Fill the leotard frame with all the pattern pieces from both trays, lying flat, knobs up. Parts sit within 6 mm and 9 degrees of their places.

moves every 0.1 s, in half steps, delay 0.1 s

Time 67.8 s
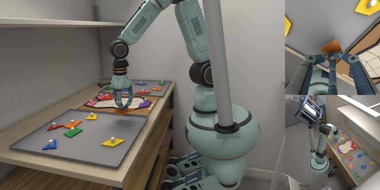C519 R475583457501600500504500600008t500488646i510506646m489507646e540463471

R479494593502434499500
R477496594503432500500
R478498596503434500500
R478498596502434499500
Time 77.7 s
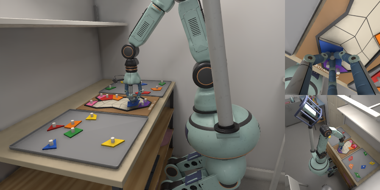C519 R487590489501600498516502599008t500487646i510506645m490506646e543463476

R498504501500500500500
hold
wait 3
R497504500502502499500
R496508501
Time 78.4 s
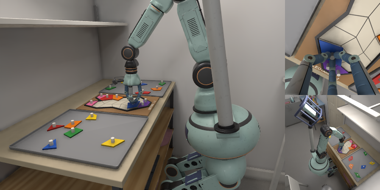C519 R486591489501600498516502599008t500487646i510506645m490506646e543463477

R497510500502500499500
R499508498
R503506495
R508502491
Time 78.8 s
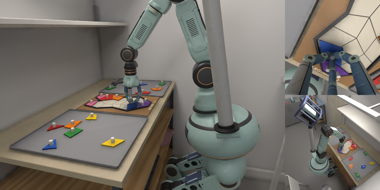C519 R486593489502600499516500599008t500487646i510506645m490506646e540464477

R507502492
R502502496t500511494i488492492m514491491
Rt500504499i496497498m505497498
R500498500t500499500i501500500m499500500
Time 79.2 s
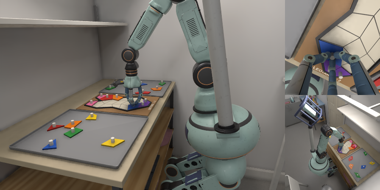C519 R487593488502600499516500599008t500487646i510506645m490506646e541463477

R500496500t500497500i502501500m497502500
R500492500t500495500i504502500m496502500
R500478500t500493500i506504500m493504500
R500466500t500495500
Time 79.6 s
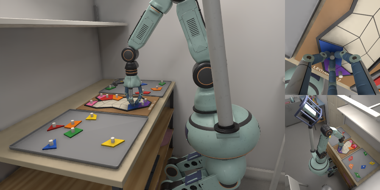C519 R487592488502600499516500599016t500483646i514508646m486508646e543463476

R500466500t500497500
R500474500
R500484500
hold
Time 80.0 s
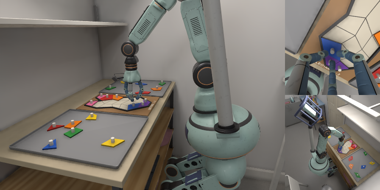C519 R487585488501600499516500599026t500479646i518511646m481510646e548461475

hold
hold
R497498480500490500500
R491496456500476500500
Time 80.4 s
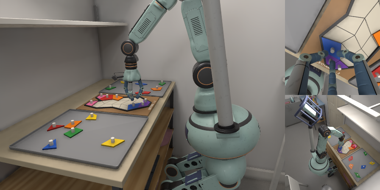C519 R487585486501600499513500599026t500479646i518511646m481511646e548461475

R488494433500462500500
R483492414500452500500
R481492401498446501500
R480496396498444501500
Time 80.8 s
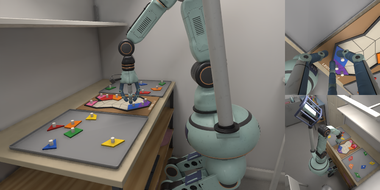C519 R483583469501600501479500598026t500479646i518511646m481511646e547461473

R480498394497442500500
R480498394497442500500
R481500395498442501500
R478502395498442501500
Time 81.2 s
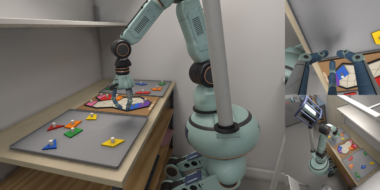C519 R479583448501600501444500583026t500479646i518511646m481511646e542463470

R478506395497442500500
R480508396497442500500
R480510394498442501500
R480512396498444501500
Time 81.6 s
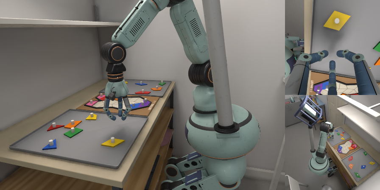C519 R474584422501600501411500545026t500479646i518511646m481511646e531468460

R483510414498454501500
R487508434497464502500
R494506459497476500500
R497504480497488500500
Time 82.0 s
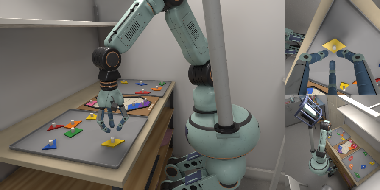C519 R471586407500600501402500518026t500479646i518511646m481511646e526472452

R497502492498496501500
hold
hold
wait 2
R499516498
